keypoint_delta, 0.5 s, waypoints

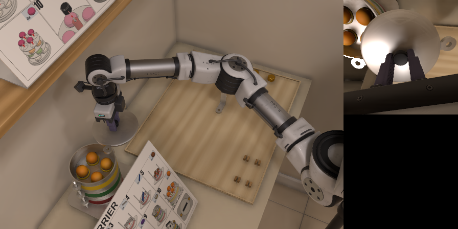R -220 867 677, 1 100 0, 17 0 99, 25. Base. Camera 1954, -4 78 63, 100 5 0

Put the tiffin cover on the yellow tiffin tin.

R430493409499501527501501474
